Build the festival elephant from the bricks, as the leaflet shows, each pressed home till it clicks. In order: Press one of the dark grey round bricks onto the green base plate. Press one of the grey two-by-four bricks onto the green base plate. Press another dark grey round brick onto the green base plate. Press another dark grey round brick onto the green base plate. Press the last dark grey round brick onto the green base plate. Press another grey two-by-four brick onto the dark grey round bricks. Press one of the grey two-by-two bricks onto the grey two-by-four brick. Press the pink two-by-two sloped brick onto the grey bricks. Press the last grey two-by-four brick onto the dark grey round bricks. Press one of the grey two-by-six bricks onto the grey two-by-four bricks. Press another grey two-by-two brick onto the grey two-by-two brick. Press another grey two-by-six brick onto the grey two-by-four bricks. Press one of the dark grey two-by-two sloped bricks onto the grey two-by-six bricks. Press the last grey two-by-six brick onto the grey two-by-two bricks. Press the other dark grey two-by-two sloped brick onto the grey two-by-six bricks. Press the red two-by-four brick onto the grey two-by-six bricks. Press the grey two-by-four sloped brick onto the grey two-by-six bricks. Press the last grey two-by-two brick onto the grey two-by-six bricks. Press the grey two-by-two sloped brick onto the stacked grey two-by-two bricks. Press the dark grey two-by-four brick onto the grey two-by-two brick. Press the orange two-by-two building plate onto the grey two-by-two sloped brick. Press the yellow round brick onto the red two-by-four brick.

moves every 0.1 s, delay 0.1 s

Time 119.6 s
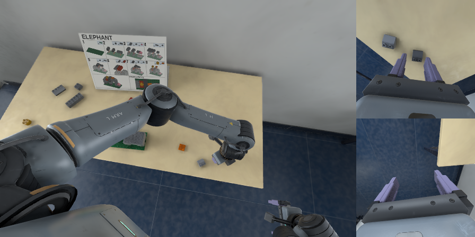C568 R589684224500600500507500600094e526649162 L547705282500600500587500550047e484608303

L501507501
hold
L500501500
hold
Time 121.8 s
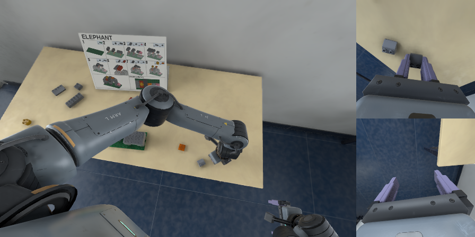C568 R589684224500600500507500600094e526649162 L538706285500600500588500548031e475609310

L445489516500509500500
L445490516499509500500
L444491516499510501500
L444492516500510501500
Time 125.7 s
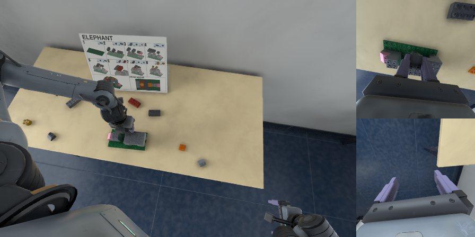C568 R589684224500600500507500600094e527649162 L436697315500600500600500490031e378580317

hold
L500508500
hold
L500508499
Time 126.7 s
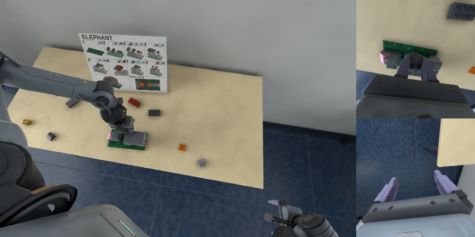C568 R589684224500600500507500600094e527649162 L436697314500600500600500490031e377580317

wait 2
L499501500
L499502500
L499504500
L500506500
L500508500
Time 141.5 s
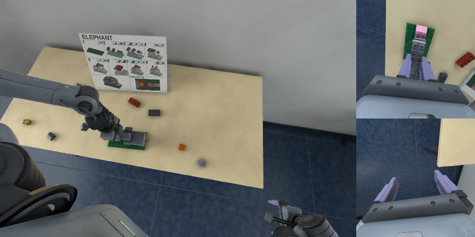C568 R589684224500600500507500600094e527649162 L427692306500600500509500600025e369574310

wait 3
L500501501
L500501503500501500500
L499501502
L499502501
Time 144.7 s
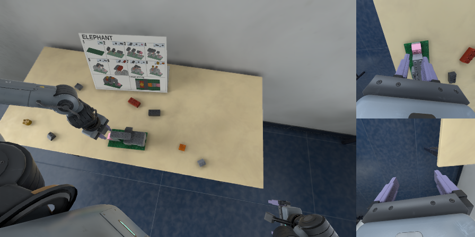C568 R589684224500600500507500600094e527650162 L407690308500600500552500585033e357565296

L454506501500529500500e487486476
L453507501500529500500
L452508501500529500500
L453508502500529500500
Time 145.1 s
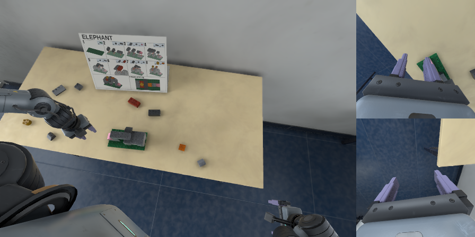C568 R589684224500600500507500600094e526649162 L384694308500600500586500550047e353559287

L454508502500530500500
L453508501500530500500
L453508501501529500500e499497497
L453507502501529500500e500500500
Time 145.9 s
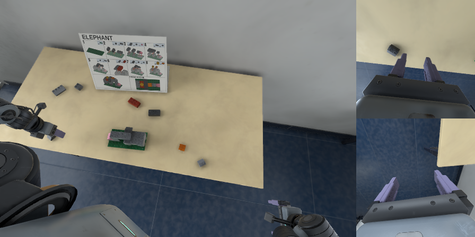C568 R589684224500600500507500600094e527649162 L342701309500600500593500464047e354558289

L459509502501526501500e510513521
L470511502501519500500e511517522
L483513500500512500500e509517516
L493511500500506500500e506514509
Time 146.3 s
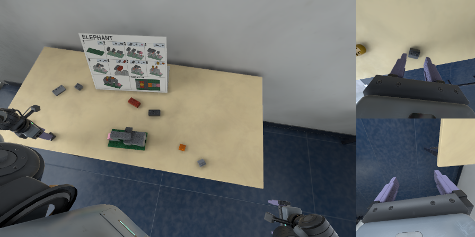C568 R589684224500600500507500600094e527649162 L331705310500600500581500442047e358565297

L499508500e504508506
L500504500
hold
hold
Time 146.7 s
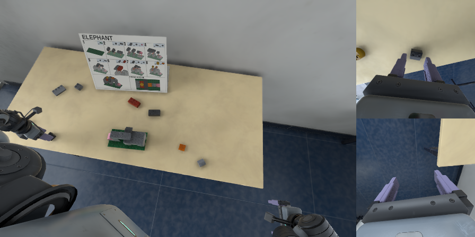C568 R589684224500600500507500600094e526649162 L330707310500600500580500441047e359567298

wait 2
L500505500500501500500
L500510500500502500500
L501513500
L500513500500501500460
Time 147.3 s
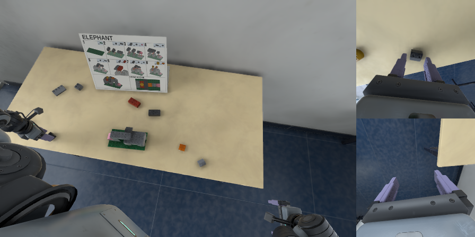C568 R589684224500600500507500600094e526649162 L330711310500600500579500439047e360571300

L500509500500501500460
L500504500500500501460
L499501500500500501460
L500500500500500500469
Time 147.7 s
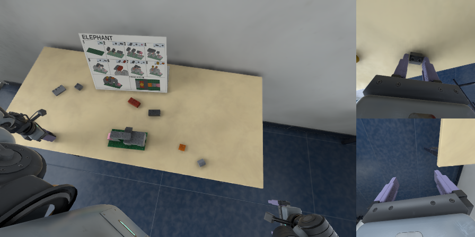C568 R589684224500600500507500600094e526649162 L330713310500600500579500439031e361574301

hold
hold
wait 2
L502492499500499500500
L507484499500498500500
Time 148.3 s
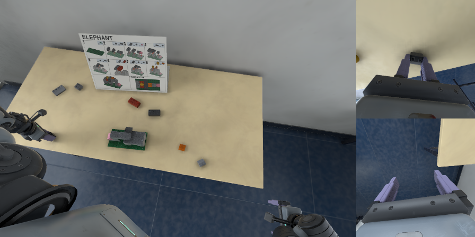C568 R589684224500600500507500600094e526649162 L331711309500600500580500440031e361572301

L520482498500496500500
L536484496500494500500
L547486495500493500500
L553487494500492499500
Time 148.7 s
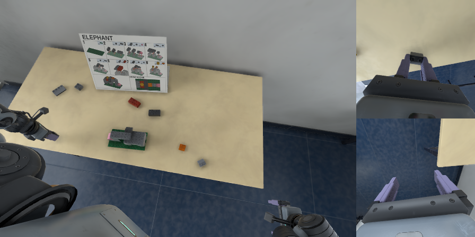C568 R589684224500600500507500600094e527649162 L348704308499600501585501447031e357561295

L553487493499492499500
L554486493499492500500
L555486494500492500500
L554487494500492500500
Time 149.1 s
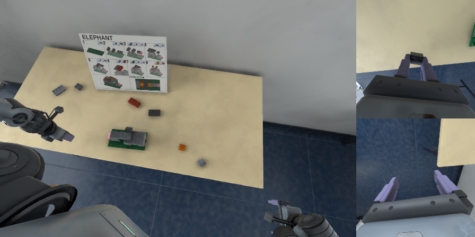C568 R589684224500600500507500600094e526649162 L372698305500600500591500458031e356555292

L553487493500492500500
L553487493500492499500
L554487493500492499500
L554487493500491500500
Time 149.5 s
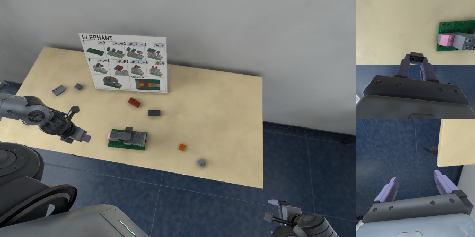C568 R589684224500600500507500600094e526649162 L396692302500600500595500470031e357556294

L555489493499491500500
L555492494499492500500
L555496494500492500500
L554499494500492500500
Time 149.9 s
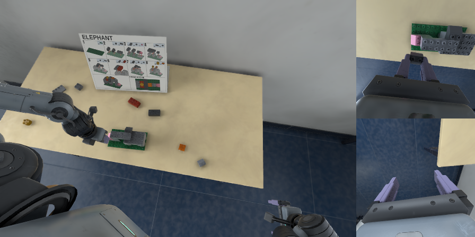C568 R589684224500600500507500600094e527649162 L417689299500600500598500481031e362567302

L547502494500493500500
L538506495500494500500
L522510497500496500500
L509513499
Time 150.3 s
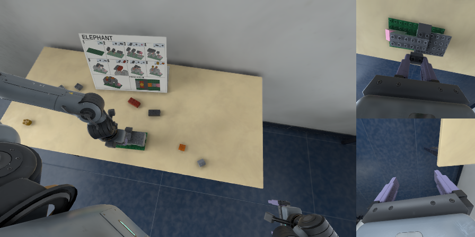C568 R589684224500600500507500600094e526649162 L434692297500600500599500490031e372581312

L501511499
L500508499
L500504500
L500502500
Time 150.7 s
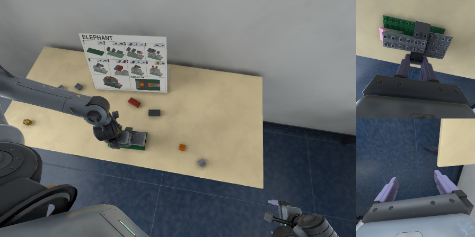C568 R589684224500600500507500600094e526649162 L434695297500600500599500490031e373583313

hold
L500501500
hold
hold
hold
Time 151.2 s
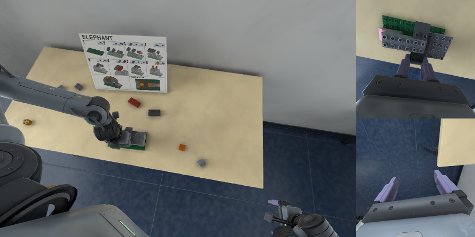C568 R589684224500600500507500600094e526649162 L434695297500600500599500490031e373583313

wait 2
L500501502
L500502503500499500500
L500502502
L500502500
L500502500
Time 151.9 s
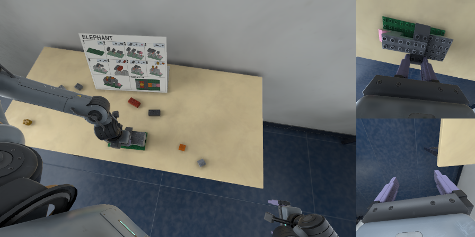C568 R589684224500600500507500600094e526649162 L434696298500600500600500491031e373583313

L500503500
L500503500
L500504499
L500505499
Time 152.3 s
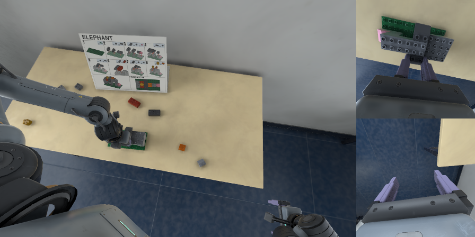C568 R589684224500600500507500600094e526649162 L434697298500600500600500490031e374584313

L500505499
L500504499
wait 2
L500502500
L500500500500500500510
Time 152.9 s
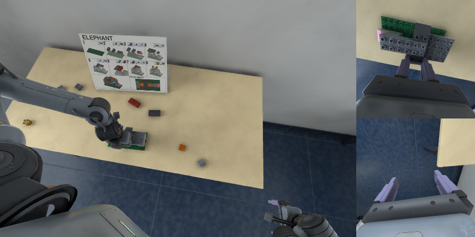C568 R589684224500600500507500600094e526649162 L434697298500600500600500490031e374584313

L500500500500500500508
hold
hold
L500498500
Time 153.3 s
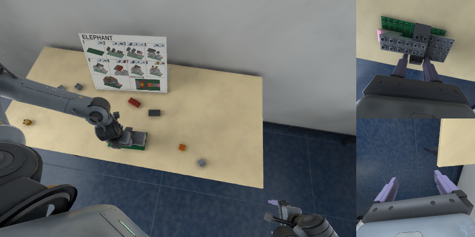C568 R589684224500600500507500600094e526649162 L434697298500600500600500490039e374584313

L500489500500496500500
L500481502500492500500
L500482509500484500500
L500488517499476500500
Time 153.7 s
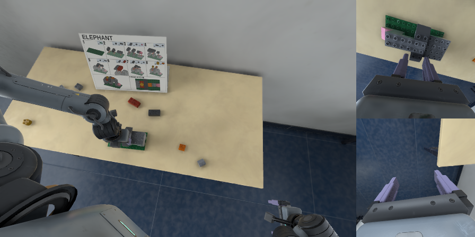C568 R589684224500600500507500600094e526649162 L434691300500600500600500504039e372581312

L500494523499472500500
L500498525500471500500
L500500525500470500500
L501500526500470500534
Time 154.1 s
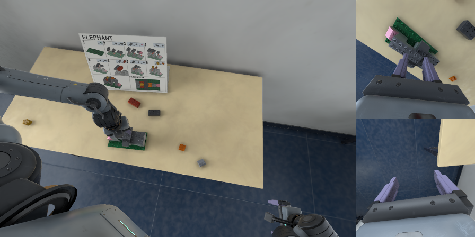C568 R589684224500600500507500600094e526649162 L434690312500600500585500552039e372579312

L501500526500471501500
L501500526500471501500
L500501526500471500500e503498504
L500501526501471500500e505498505
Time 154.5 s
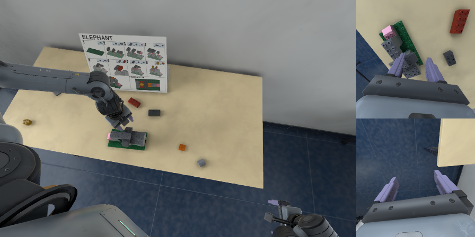C568 R589684224500600500507500600094e526649162 L435690322500600499559500581068e373579314

L500502526501471500500
L500504524500471500500
L500506524500471500500
L501507525500471500500
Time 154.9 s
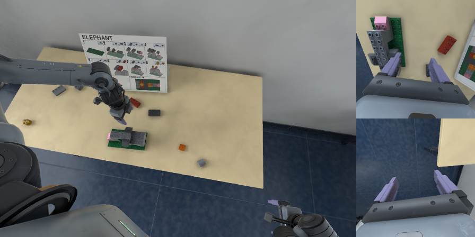C568 R589684224500600500507500600094e526649162 L435692334500600500512500599073e376581316

L501508525500471500500
L500509524500471500500
L500510523500471500500
L500510523500471500500
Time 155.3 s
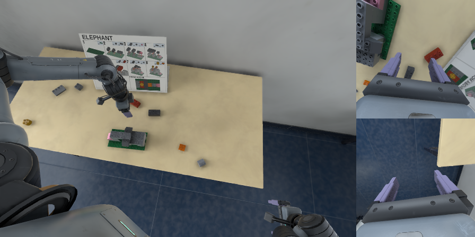C568 R589684224500600500507500600094e526649162 L435696345500600499467501595073e380584318

L501511523501471500500
L501511523501471500500
L500511523500471500500
L500512522500472500500
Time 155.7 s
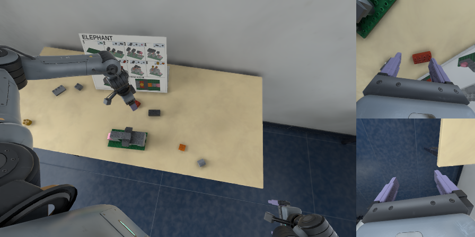C568 R589684224500600500507500600094e526649162 L435700354500600500433500575073e385589320

L500514518500475500500
L500514512500480500500e511508504
L500512506501489500500
L500508502
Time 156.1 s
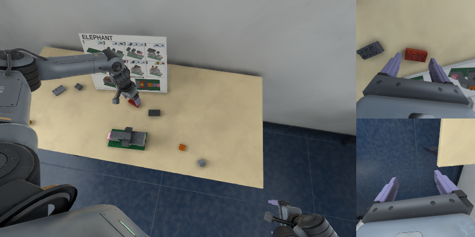C568 R589684224500600500507500600094e526649162 L435706360500600500414500552073e390593322

L500504500
L500501500
hold
hold
L500502500
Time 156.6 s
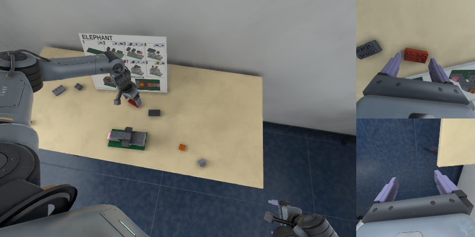C568 R589684224500600500507500600094e526649162 L435707360500600500414500552073e390593321

L500504500
L500505500
L500505500
L500504500
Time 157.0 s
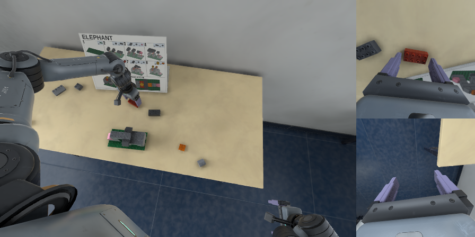C568 R589684224500600500507500600094e526649162 L435709360500600500415500552073e391594321

L500503500
hold
hold
L500500500500500500460
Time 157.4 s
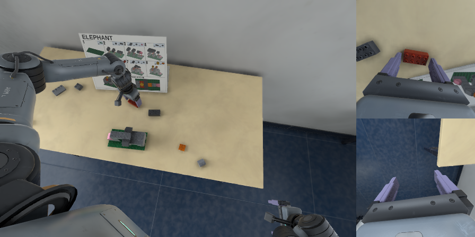C568 R589684224500600500507500600094e526649162 L435710360500600500415500552073e391595321

L500500500500500500460
L500500500500500500460
hold
L500500500500500500460
L500500500500500500490
L500500500500500500490
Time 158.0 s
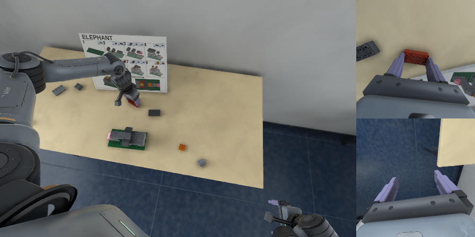C568 R589684224500600500507500600094e526649162 L435710360500600500415500552057e391595321

L500500500500500500490
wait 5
L501490497500504500500
L501480493500508500500
L503474481500515500500
L505471467499522500500
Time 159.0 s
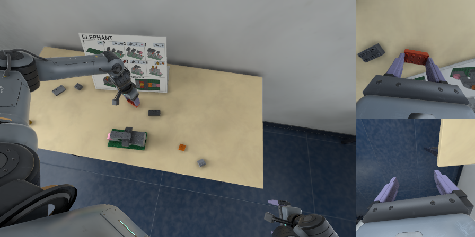C568 R589684224500600500507500600094e526649162 L436701354500600501425500566057e386590321

L507470458499526500500
L508471455500527500500
L507474456500526500500
L507478457499525500500
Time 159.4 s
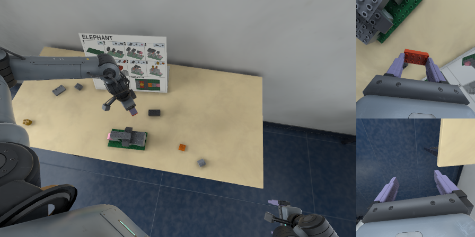C568 R589684224500600500507500600094e526649162 L439688334500600501457500590057e378583317

L508485456499524500500
L509491454500524500500
L508497451500525500500
L507502453499524500500
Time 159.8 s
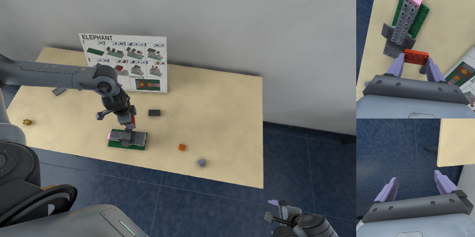C568 R589684224500600500507500600094e527649162 L442685316500600501489499599057e376582316

L506507465499518500500
L504511479500512500500
L502512490500506500500e506505503
L500511497
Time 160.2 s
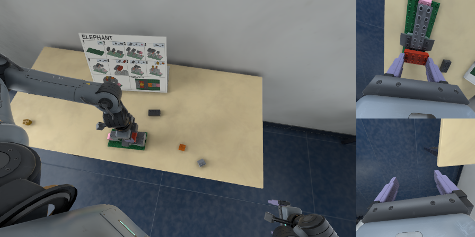C568 R589684224500600500507500600094e526649162 L444690305500600500510500599057e379586317

L500507501
L500504500
L500502500
hold
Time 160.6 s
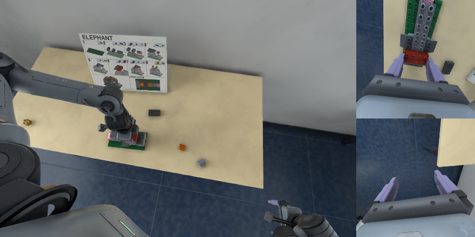C568 R589684224500600500507500600094e526649162 L444692305500600500510500600057e379587317

L500501501
hold
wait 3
L499500500
L498501499
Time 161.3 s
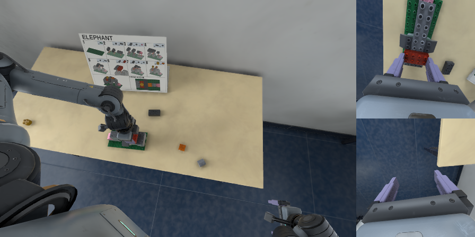C568 R589684224500600500507500600094e526649162 L444692306500600500510500600057e379587317

L498502499
L499502500
L500503501
L500503500
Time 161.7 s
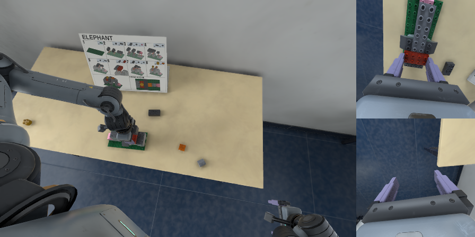C568 R589684224500600500507500600094e526649162 L444693305500600500510500600057e379587317

L500503500
L500503500
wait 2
L500505500
L500507499
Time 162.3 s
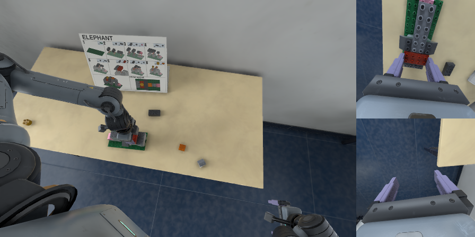C568 R589684224500600500507500600094e526649162 L444693305500600500510500600057e379587317

L500509499
L500510499
hold
hold
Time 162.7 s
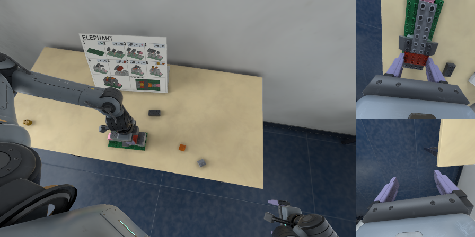C568 R589684224500600500507500600094e526649162 L444695305500600500510500600057e380588317

L500503500
L500500500500500500510
L500499500500500500508
hold
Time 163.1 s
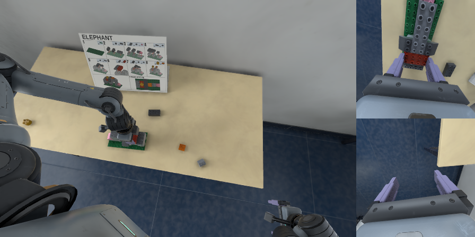C568 R589684224500600500507500600094e526649162 L444694305500600500510500600057e379588317

hold
hold
hold
L500499500
L499493502
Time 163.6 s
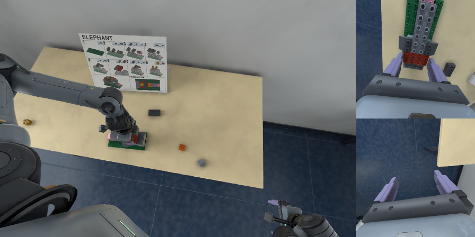C568 R589684224500600500507500600094e526649162 L444694305500600500510500600065e379587317

L498487506
L496488514
L493492521
L491494527
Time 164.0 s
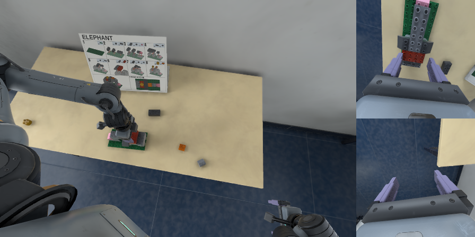C568 R589684224500600500507500600094e526649162 L442689311500600500510500599065e377584316

L489495530
L491497526
L493498520
L496499513
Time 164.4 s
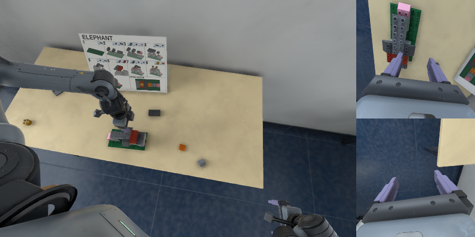C568 R589684224500600500507500600094e526649162 L438688322500600500510500600065e375580315

L497499508
hold
hold
hold
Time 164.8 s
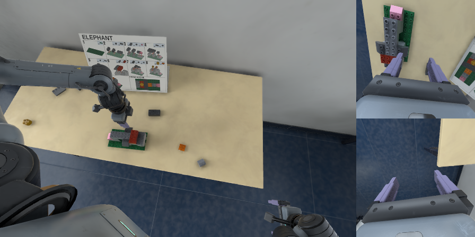C568 R589684224500600500507500600094e526649162 L437688324500600500510500600065e374580315

hold
hold
hold
L500501499
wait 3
B502500504
B507502516
